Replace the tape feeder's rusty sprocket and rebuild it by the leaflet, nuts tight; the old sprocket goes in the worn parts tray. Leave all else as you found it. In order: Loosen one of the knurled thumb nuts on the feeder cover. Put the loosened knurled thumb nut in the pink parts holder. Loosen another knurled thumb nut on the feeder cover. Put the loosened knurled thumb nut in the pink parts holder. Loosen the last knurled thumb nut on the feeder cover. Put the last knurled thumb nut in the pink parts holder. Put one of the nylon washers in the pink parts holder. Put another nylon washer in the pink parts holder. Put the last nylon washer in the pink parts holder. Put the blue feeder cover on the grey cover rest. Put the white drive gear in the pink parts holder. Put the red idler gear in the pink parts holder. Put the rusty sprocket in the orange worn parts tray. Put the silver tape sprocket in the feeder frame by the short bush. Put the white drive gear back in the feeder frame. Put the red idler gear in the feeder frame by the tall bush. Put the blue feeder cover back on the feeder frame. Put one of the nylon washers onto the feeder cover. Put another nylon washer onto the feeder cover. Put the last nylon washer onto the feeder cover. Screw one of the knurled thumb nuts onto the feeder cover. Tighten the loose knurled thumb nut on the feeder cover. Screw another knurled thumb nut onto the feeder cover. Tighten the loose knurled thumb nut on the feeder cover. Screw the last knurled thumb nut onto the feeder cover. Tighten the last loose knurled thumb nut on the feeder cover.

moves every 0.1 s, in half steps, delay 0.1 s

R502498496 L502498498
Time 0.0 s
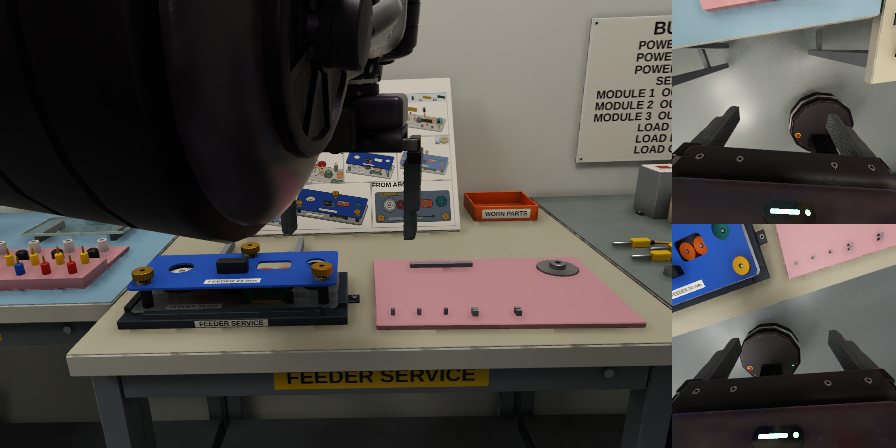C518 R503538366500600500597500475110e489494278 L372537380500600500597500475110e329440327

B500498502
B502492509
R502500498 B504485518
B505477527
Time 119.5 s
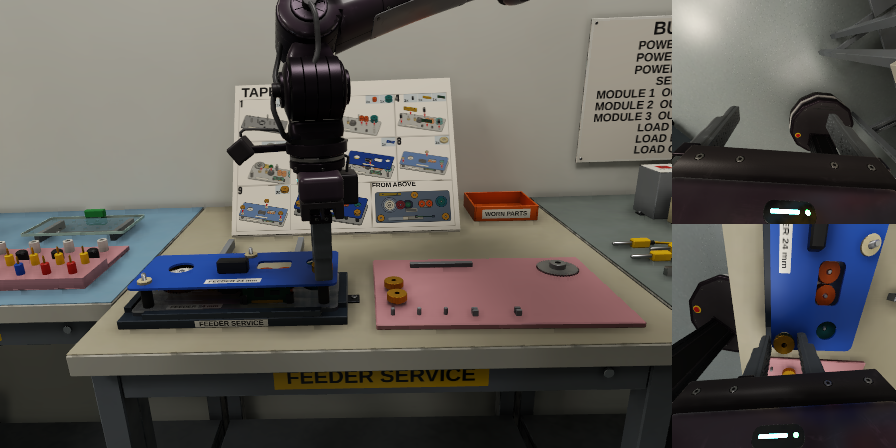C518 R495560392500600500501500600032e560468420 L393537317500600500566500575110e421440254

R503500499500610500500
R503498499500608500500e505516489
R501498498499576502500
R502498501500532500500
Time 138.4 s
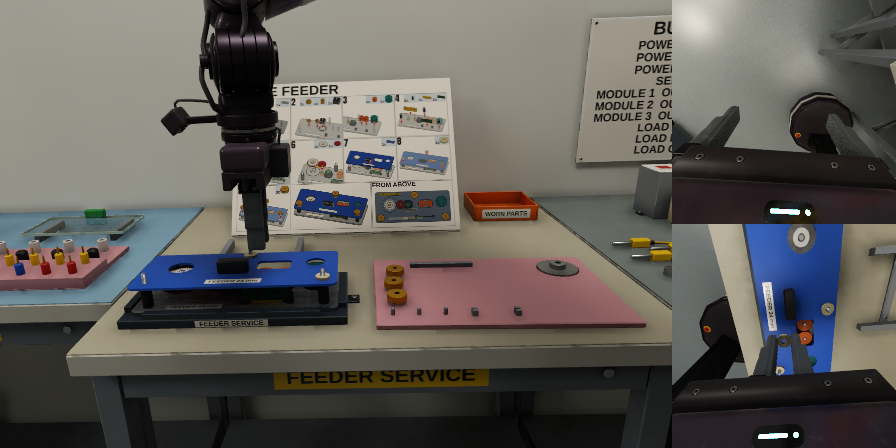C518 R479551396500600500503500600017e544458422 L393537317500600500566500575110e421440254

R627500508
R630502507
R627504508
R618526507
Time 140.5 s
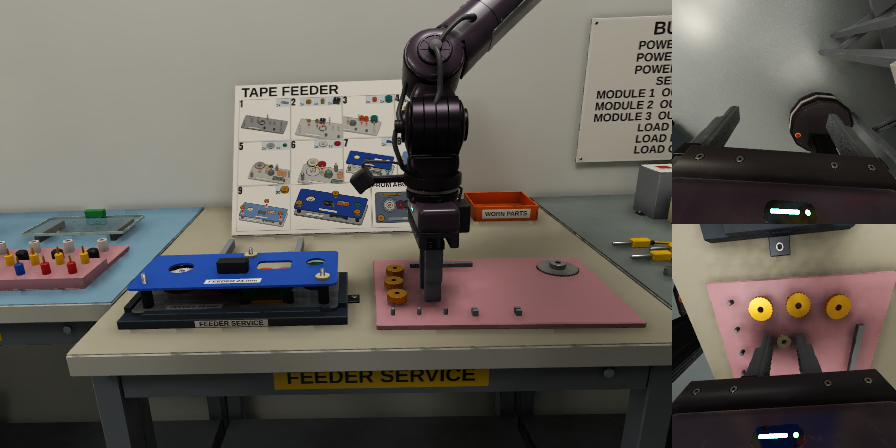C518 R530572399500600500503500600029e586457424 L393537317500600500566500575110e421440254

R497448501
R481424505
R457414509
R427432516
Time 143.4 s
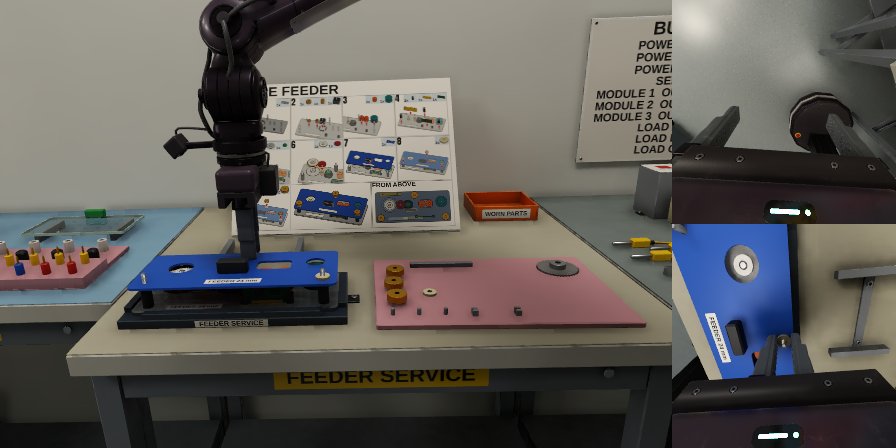C518 R469561412500600500503500600017e537461418 L393537317500600500566500575110e421440254

R503492499
R503480499
R512466500
R531458500
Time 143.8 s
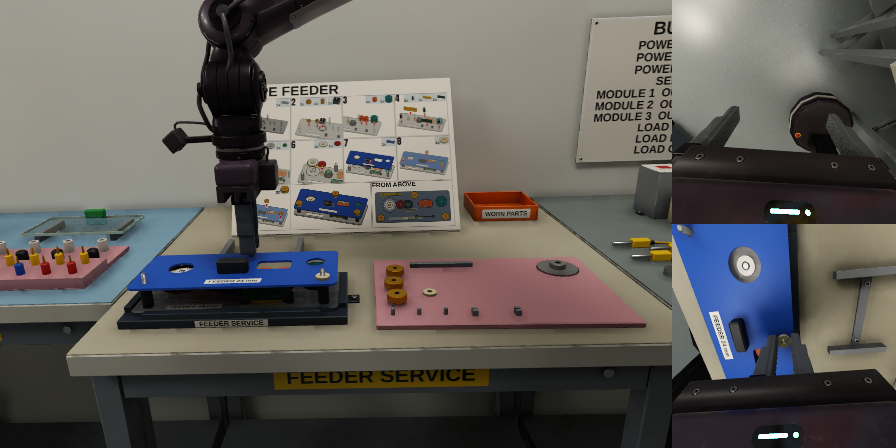C518 R469558412500600500502500600017e537460418 L393537317500600500566500575110e421440254

R559462496
R592476496e576484533
R614490495
R619496494
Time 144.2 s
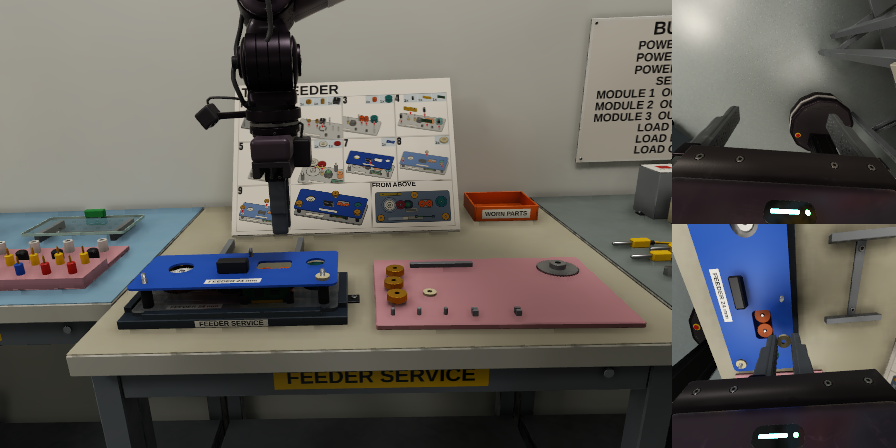C518 R484552412500600501503500600017e550457424 L393538317500600500566500575110e421440254

R617498493
R616500494
R616502494
R617506493
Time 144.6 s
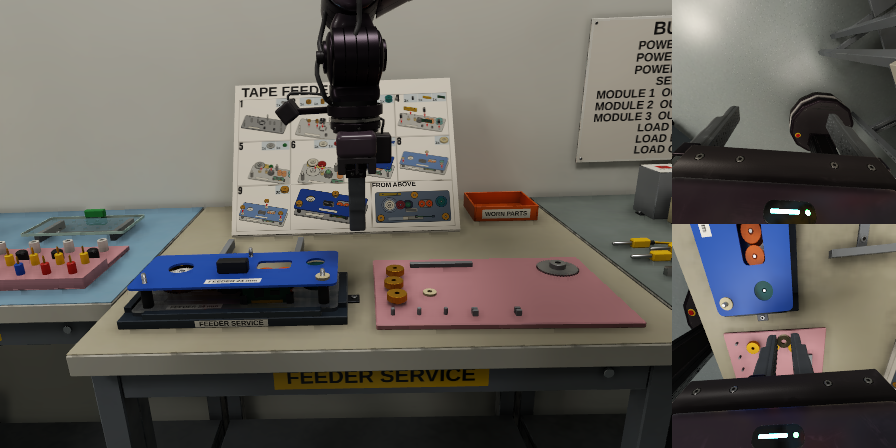C518 R507551410500600500503500600017e573453428 L394537317500600500566500575110e421440254

R610522493
R595550495
R570570497
R537574497e499516494
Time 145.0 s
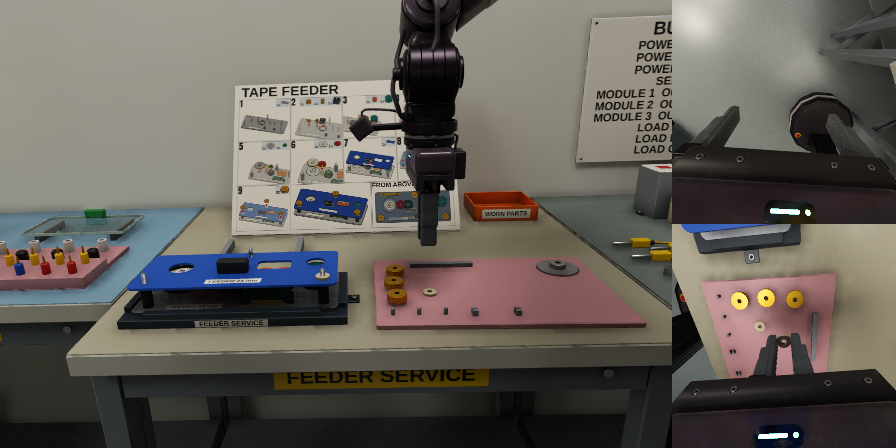C518 R532559409500600500503500600017e592449425 L394537317500600500566500575110e421440254

R513562498
R500540500
R501522498
hold
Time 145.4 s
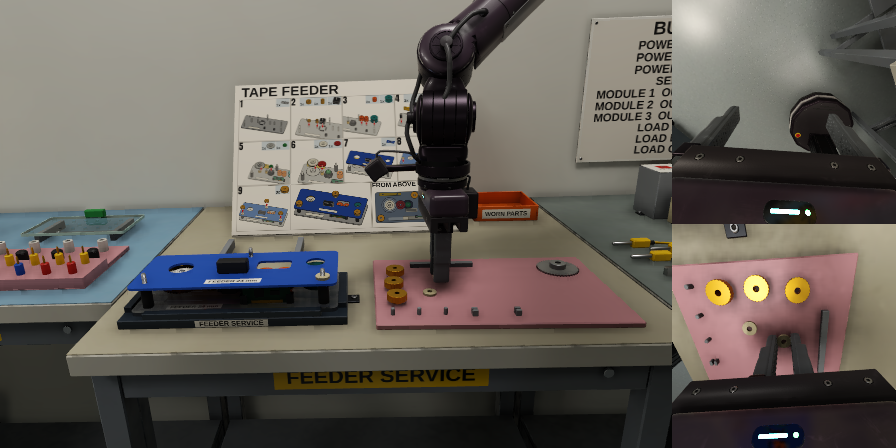C518 R535571409500600500503500600017e591453424 L393537317500600500566500575110e421440255

hold
hold
hold
hold
hold
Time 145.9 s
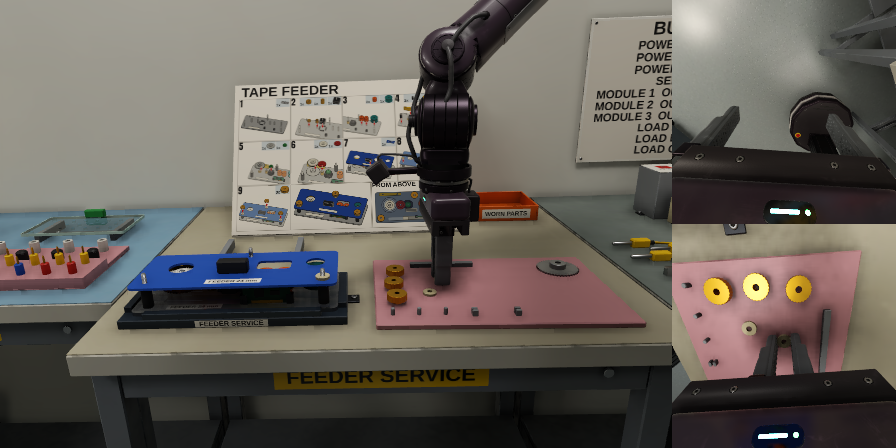C518 R535572409500600500503500600017e591453424 L394537317500600500566500575110e421440254

R498500499
hold
R498500499
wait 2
R501500498500500500512
hold
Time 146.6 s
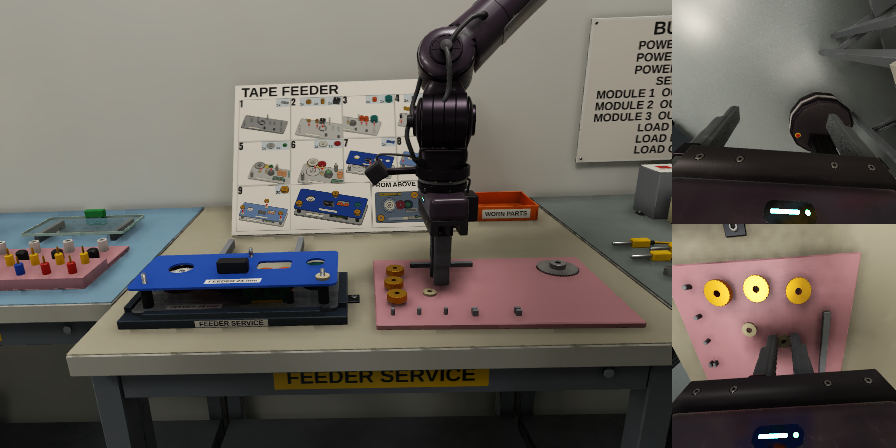C518 R535572409500600500503500600017e591453424 L394537317500600500566500575110e421440254

hold
hold
hold
R501500498
R501488498
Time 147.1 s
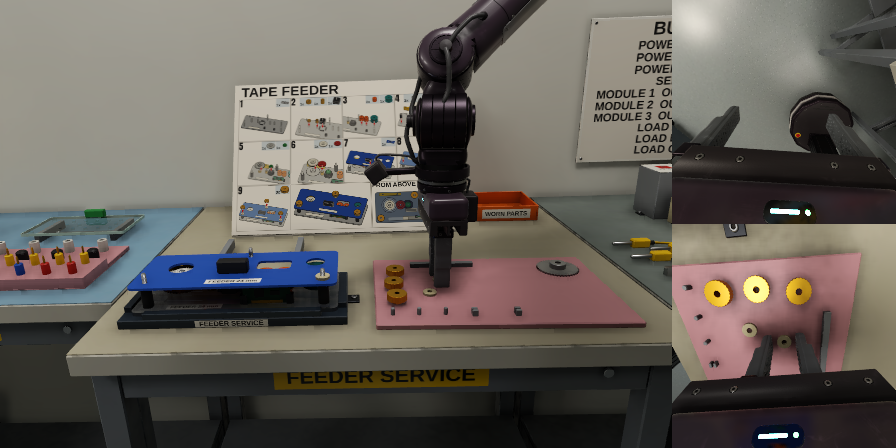C518 R534572409500600500503500600029e591453424 L394537317500600500566500575110e421440254

R501466498
R493442496
R479420489
R454420479
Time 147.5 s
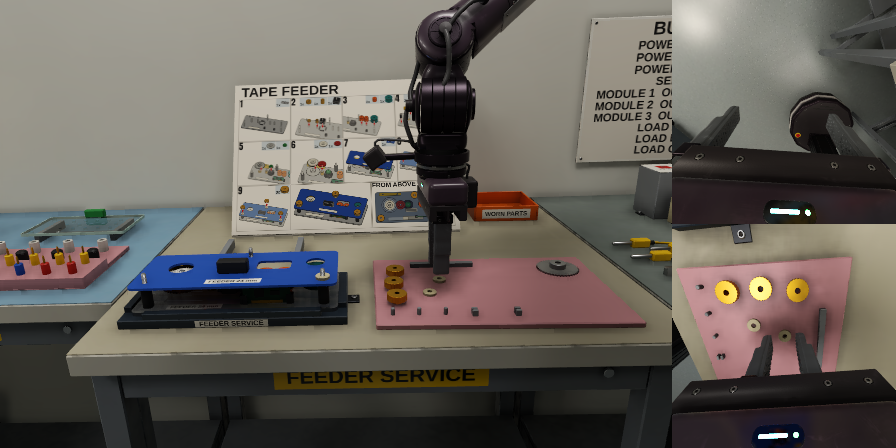C518 R534565408500600500503500600029e593450424 L394537317500600500566500575110e421440254

R427444466
R406468458e408530516
R398486456e390534510
R399500454
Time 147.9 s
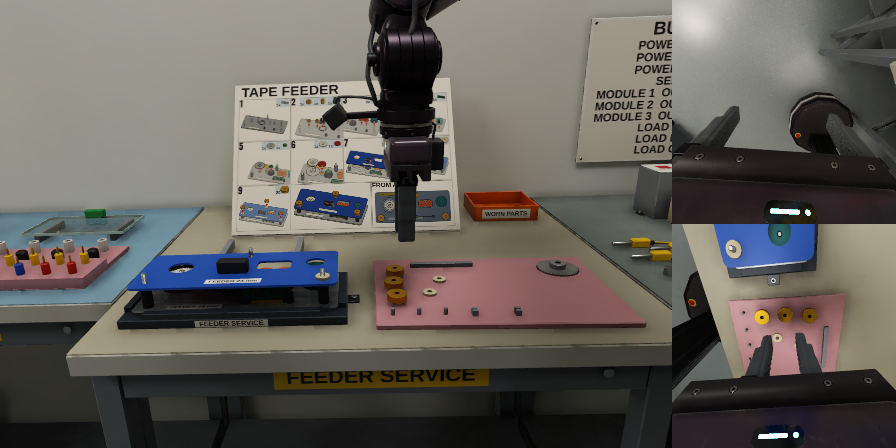C518 R519552402500600500503500600029e582452427 L394537317500600500566500575110e421440254

R402510453
R420520462
R451534477
R480540487
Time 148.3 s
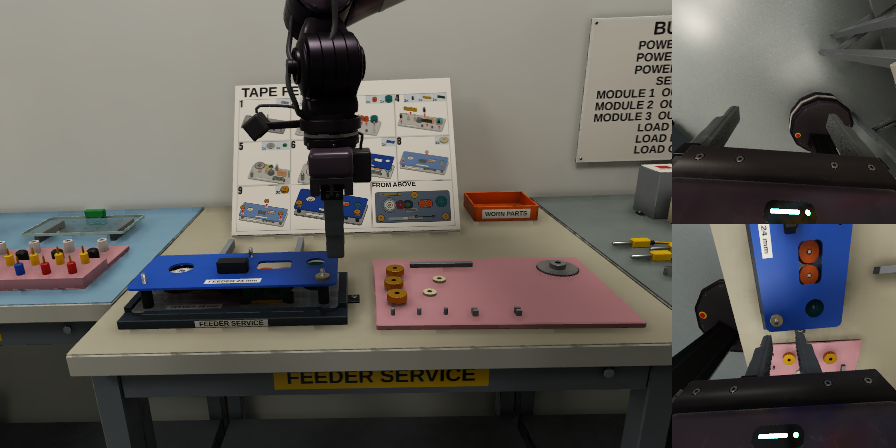C518 R497554393500600500503500600029e560460425 L393537317500600500566500575110e421440254

R498532496
R503518502
R503506502
hold
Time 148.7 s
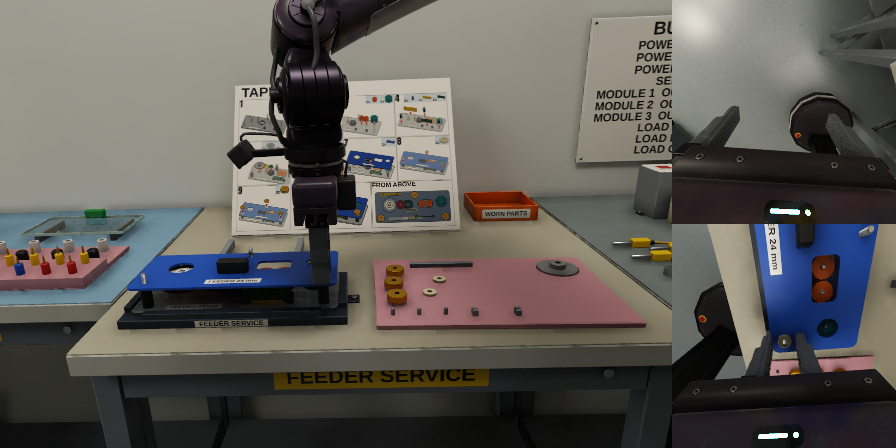C518 R494561392500600500503500600029e556464422 L393537317500600500566500575110e421440254

hold
hold
hold
hold
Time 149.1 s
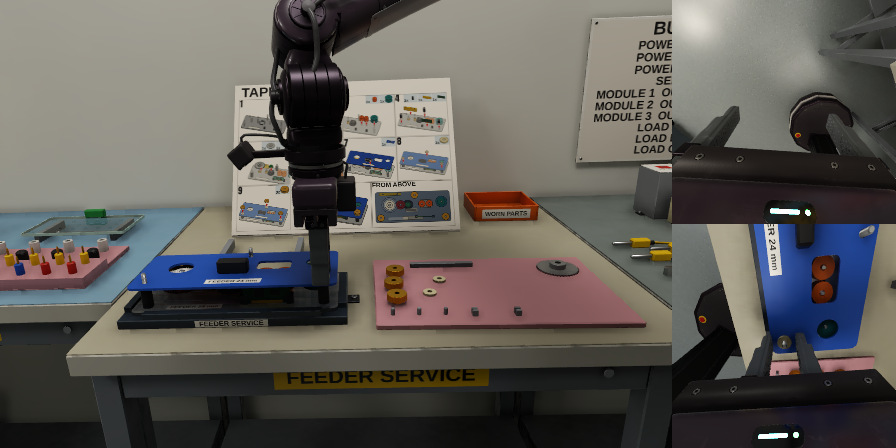C518 R494561391500600500503500600029e556464422 L393537317500600500566500575110e421440254

R504500500
hold
hold
R503498499
hold
R503498499500500500472
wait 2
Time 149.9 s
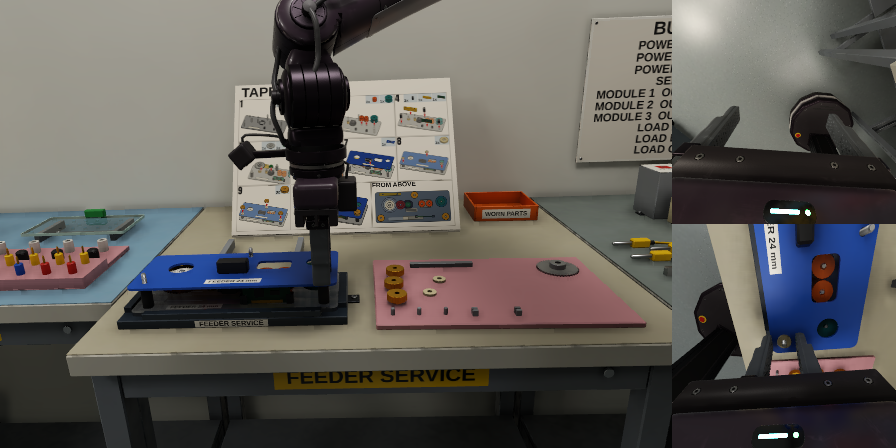C518 R495561391500600500503500600029e556464422 L393537317500600500566500575110e421440254

hold
hold
hold
hold
R504486500
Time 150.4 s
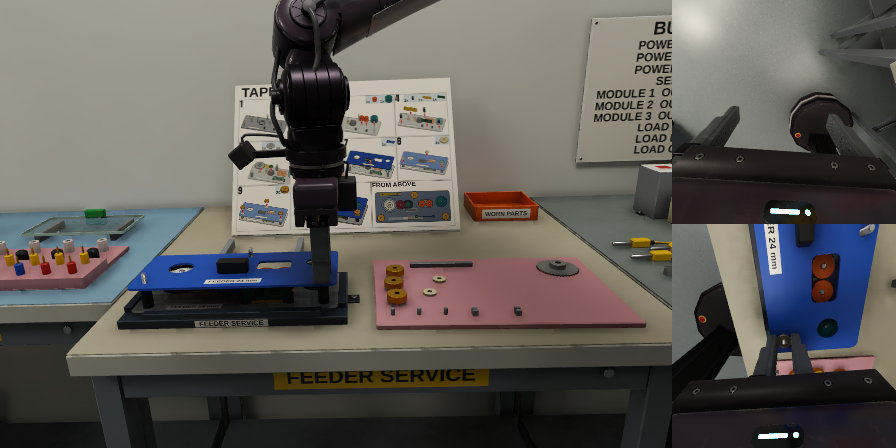C518 R495561391500600500503500600017e556464422 L393537317500600500566500575110e421440254

R506470501
R522460502
R547458503
R580470507e568470519
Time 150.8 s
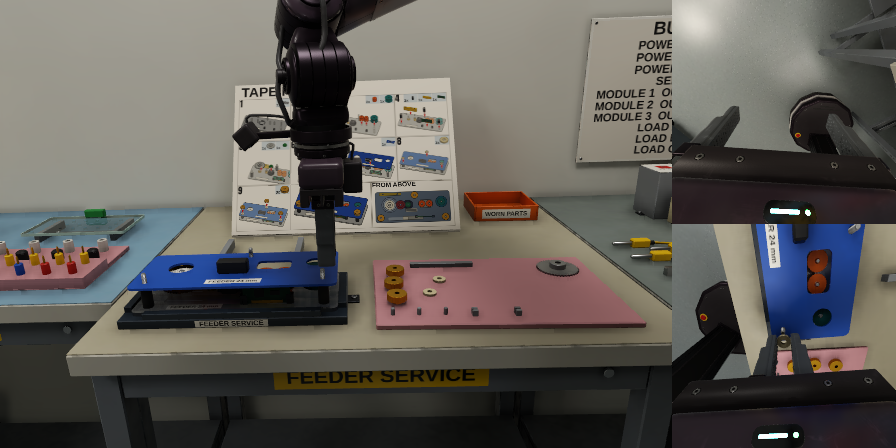C518 R498555392500600500503500600017e559462424 L393538317500600500566500575110e421440254

R607484510e592468515
R621498509e606466507
R620508508
R606534507
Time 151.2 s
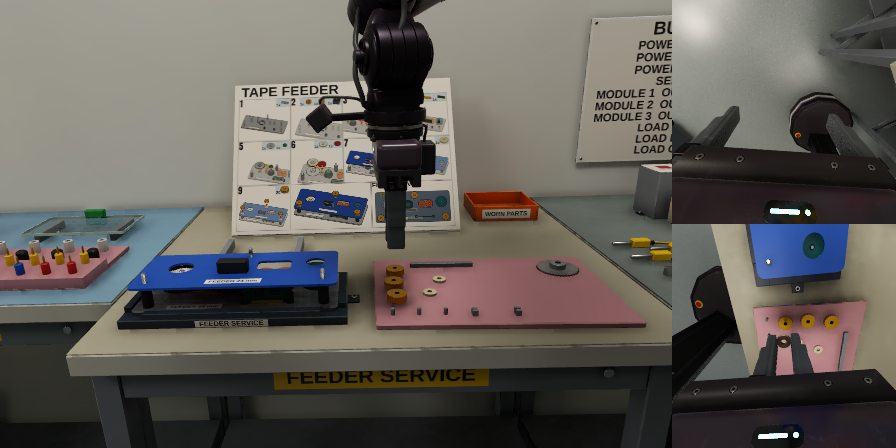C518 R521552394500600500503500600017e578455427 L394537317500600500566500575110e421440254

R587562507
R556574504
R527574502
R507556500
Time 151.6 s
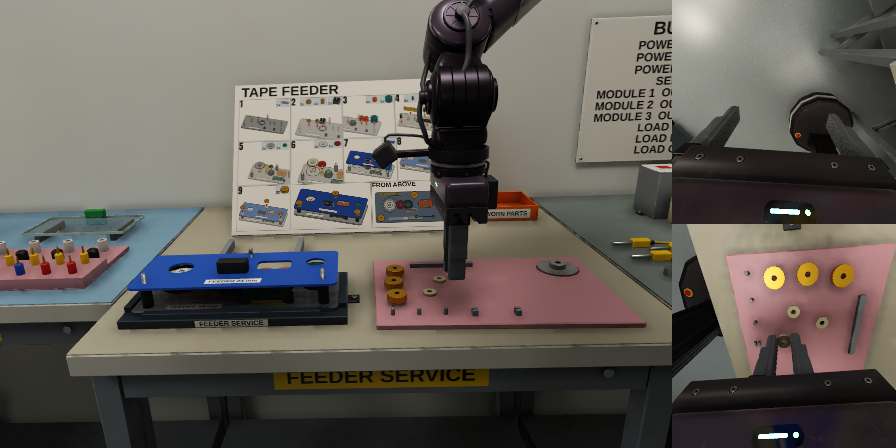C518 R536563395500600500503500600017e593452424 L394537317500600500566500575110e421440254

R503532499
R501514498
hold
hold
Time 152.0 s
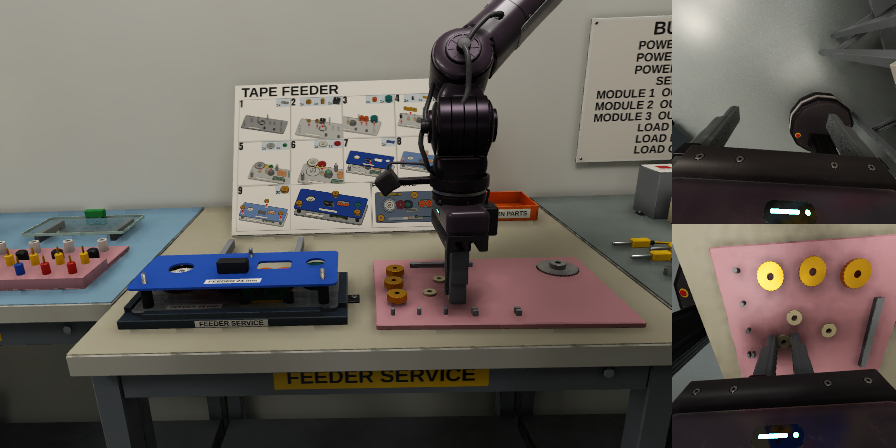C518 R537572395500600500503500600017e591456423 L393537317500600500566500575110e421440254

hold
R501502498500500500512
hold
hold
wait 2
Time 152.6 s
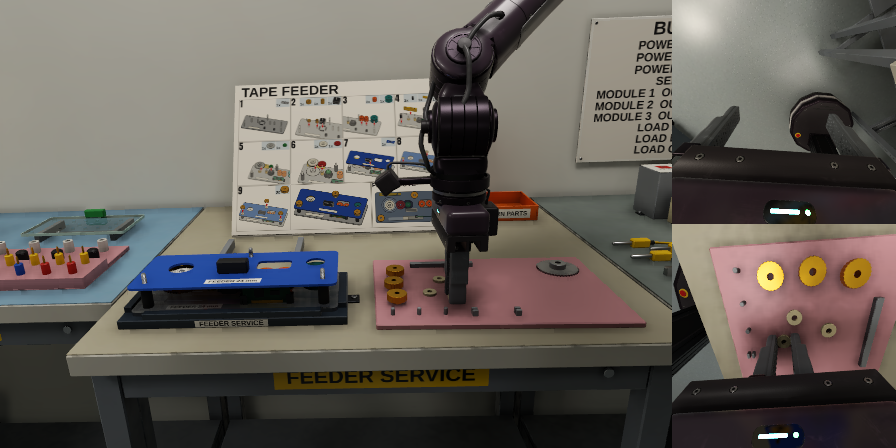C518 R537572395500600500503500600017e591456423 L393537317500600500566500575110e421440254

hold
R501498498
R501474498
R498446499
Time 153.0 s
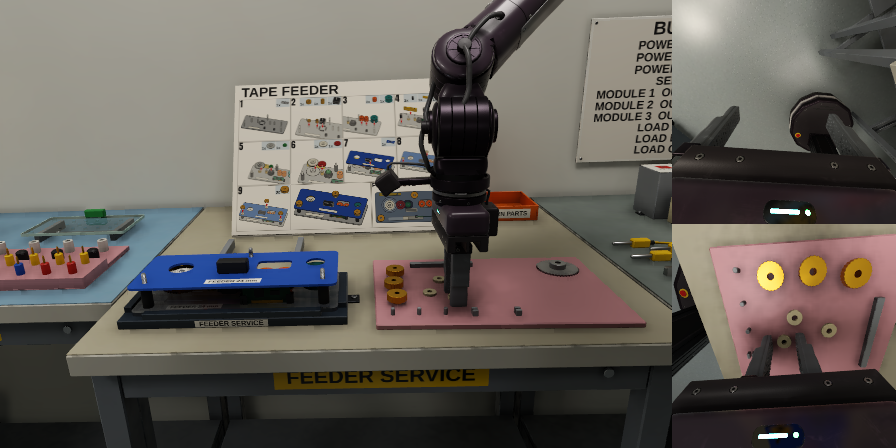C518 R537571395500600500503500600029e591456423 L393537317500600500566500575110e421440254

R477422500e499472513
R452412501e473482516
R418432503500500500500e437504518
R391462505
